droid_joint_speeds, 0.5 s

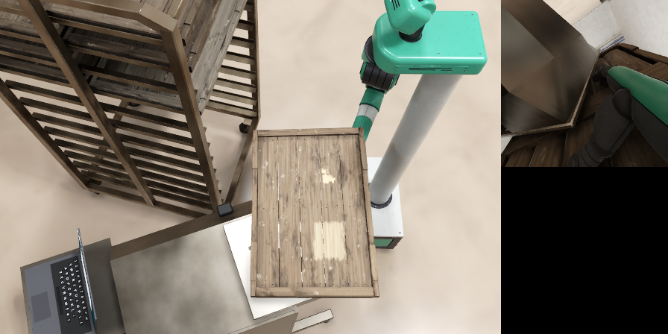R joints -68 -38 119 7 26 -116, 277 334 1038, 82 40 41, -41 91 -5, 119, tips 24 -45 130, 30 160 130, 9 162 131. Camera 434 1003 2758, 5 -43 -90, -100 -4 -4

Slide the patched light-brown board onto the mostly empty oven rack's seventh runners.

[-0.50, 0.01, -0.01, 1.20, 0.37, -1.26, 0.00, -0.002, 0.001, -0.001, 0.000, 0.000, 0.000, -0.008, -0.004, 0.000]
